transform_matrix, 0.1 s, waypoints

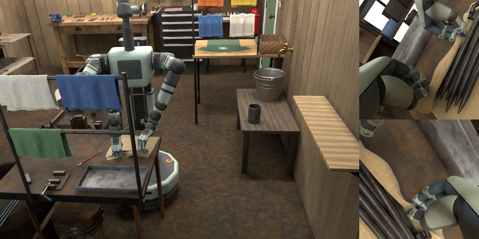R 533 -30 736, -30 0 -95, 95 3 -30, 0, tips 14 35 103, 19 46 105, 3 46 105, -11 41 103. L 529 96 765, 15 -8 -99, -86 47 -17, 0, tips 13 -40 101, 19 -48 105, 4 -48 104, -11 -45 102. Base. Camera 1969 364 1724, -88 -3 -47, -1 100 -4
right matrix: -0.028 0.954 -0.299 0.533 1.000 0.028 -0.004 -0.030 0.005 -0.299 -0.954 0.736; gripper: 0.000; thumb: 0.014 0.035 0.103; index: 0.019 0.046 0.105; middle: 0.003 0.046 0.105; ring: -0.011 0.041 0.103
left matrix: -0.481 -0.864 0.152 0.529 -0.877 0.475 -0.076 0.096 -0.007 -0.169 -0.986 0.765; gripper: 0.000; thumb: 0.013 -0.040 0.101; index: 0.019 -0.048 0.105; middle: 0.004 -0.048 0.104; ring: -0.011 -0.045 0.102
base: 0.000 0.000 0.000

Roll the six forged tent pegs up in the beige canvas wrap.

right matrix: -0.026 0.951 -0.307 0.532 1.000 0.026 -0.005 -0.030 0.003 -0.307 -0.952 0.736; thumb: 0.015 0.055 0.094; index: 0.017 0.033 0.100; middle: 0.004 0.040 0.101; ring: -0.011 0.041 0.102
left matrix: -0.481 -0.864 0.151 0.529 -0.877 0.475 -0.076 0.095 -0.006 -0.170 -0.986 0.765; thumb: 0.016 -0.056 0.093; index: 0.017 -0.036 0.099; middle: 0.004 -0.043 0.102
